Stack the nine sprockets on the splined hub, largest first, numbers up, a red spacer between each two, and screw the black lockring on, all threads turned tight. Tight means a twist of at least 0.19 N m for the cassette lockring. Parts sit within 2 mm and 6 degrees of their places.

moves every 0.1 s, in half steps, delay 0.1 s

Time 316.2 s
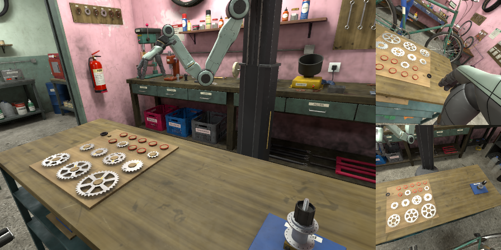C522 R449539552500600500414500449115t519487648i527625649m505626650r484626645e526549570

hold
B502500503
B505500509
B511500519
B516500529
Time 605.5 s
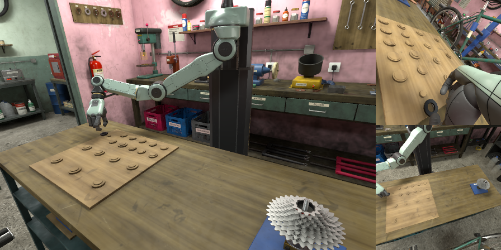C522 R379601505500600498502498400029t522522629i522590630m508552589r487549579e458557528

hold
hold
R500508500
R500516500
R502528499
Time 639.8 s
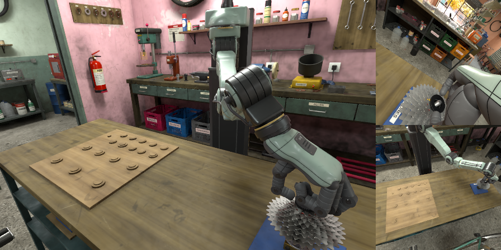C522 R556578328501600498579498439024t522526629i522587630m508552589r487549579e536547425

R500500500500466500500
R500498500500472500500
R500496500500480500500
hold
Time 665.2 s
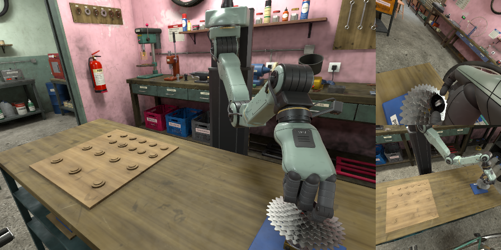C522 R555578329499600498491498400025t522526629i522587630m508553586r487549577e552565435

R498498497501420497500m500499502
R501498497501422497500
R501498497501426497500m500500501
R501498497501428497500
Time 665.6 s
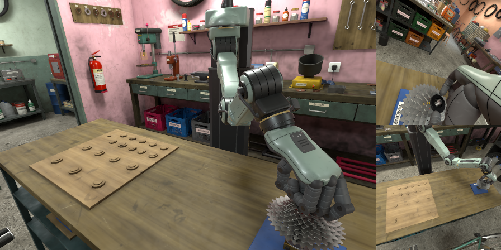C522 R555578329500600498543498410024t522526629i522587630m508552589r487548579e542560432

R502498499501438497500
R500498500501450497500
R502498499500456500500
R501498497500460500500
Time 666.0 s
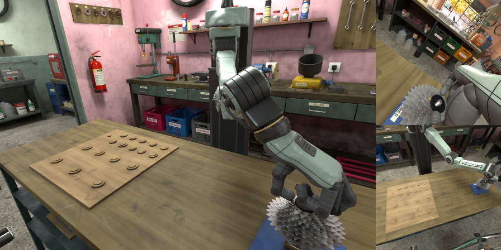C522 R556578328501600499582498443024t522526629i522587630m508553590r487548579e536547425

R499498498500466500500
R500498500500474500500
R501498502500486500500
hold
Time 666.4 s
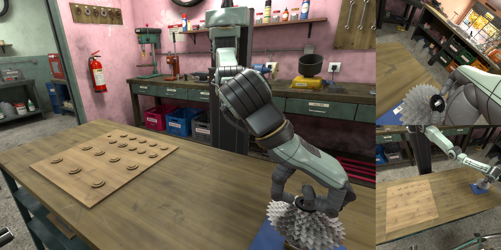C522 R556578328501600499593498463024t522526629i522587630m508553590r487548579e535530420

hold
R500500500500500500500
hold
Rt500502500i500499500
R500500500t500505500i500495500
hold
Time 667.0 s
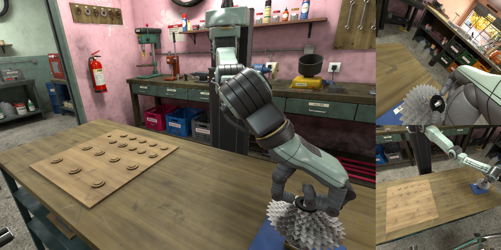C522 R556578328501600499594498465023t522527629i522586630m508553590r487548579e535529420

Ri501495500
Rt500498500i500499500
Rt500501499i500497499m500500498r500500499
Rm500500496r500500497
R497500499500510500500t500503499i500496499r500500496
R497500499500522500500t500503499m500500496
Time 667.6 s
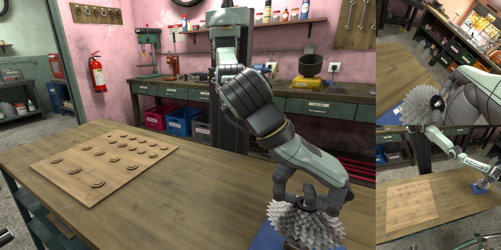C522 R556578328501600499594498465019t522529628i523582630m508553588r487548578e535529420

R498502501500530500500t501504499i501496499m500500496r500501497
R499502503502538499500t501504499i501495499m500500496r500501497
R499502503502542499500t501505499m500500497r500501497
R499502503500546500500i501493498m500500497r500501497
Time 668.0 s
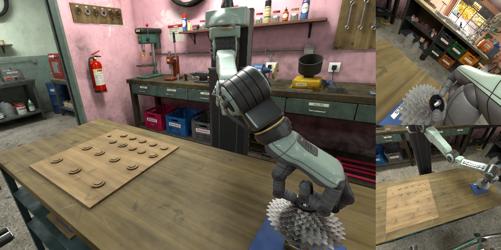C522 R556578328501600499586498448018t522530628i523582630m508553583r487549574e536543424

R499502503500558500500t502506498m500501497r500501497
R499504503500568500500
R499504503500574500500t502507498i501492497m500501497r500501498
R499504503501578502500
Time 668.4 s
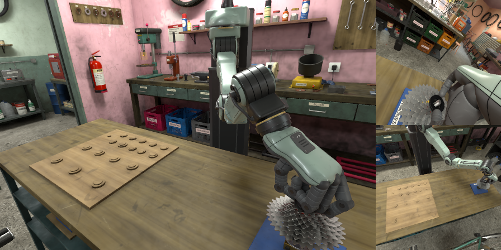C522 R555578328501600498553498415018t521530629i523582631m508554579r487550570e540557430

R502504503501580502500
R502504503501580502500m500500499r500501498
R501504502501580502500
R502504503501580502500
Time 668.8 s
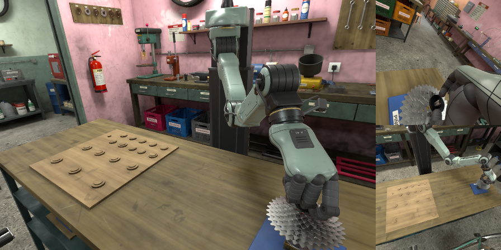C522 R555578329500600498503498400018t521531629i523582631m508554577r487551569e549565434

R502504503499580503500
R501504502501580502500
R503504501501578502500
R503504501501576502500
